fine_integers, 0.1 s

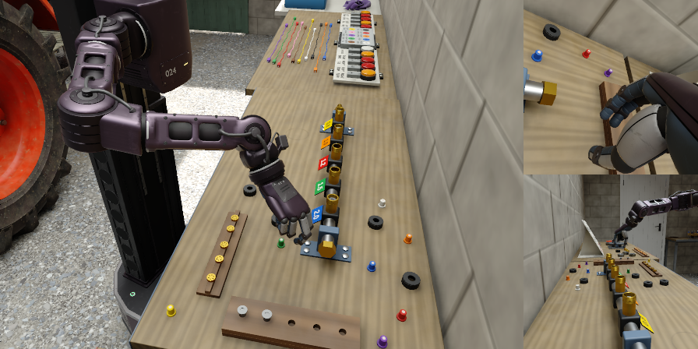R 581 -270 965, 0 0 -100, 96 -29 -1, 28, tips 12 19 104, 20 60 105, 6 60 105, -8 34 56, -18 33 50. Base. Camera 784 -764 1495, -38 71 -60, 88 48 0
58102,-26978,96504,-25173,-18700,15,2849,1237,1870,10440,2034,5960,10504,568,5998,10524,-827,3387,5572,-1779,3296,4973,0,0,0

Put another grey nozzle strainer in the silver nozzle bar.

58908,-32781,95195,-25712,-18057,34,2860,1252,1865,10437,2031,5966,10502,565,6005,10521,-832,3333,5591,-1760,3296,4984,0,3,0
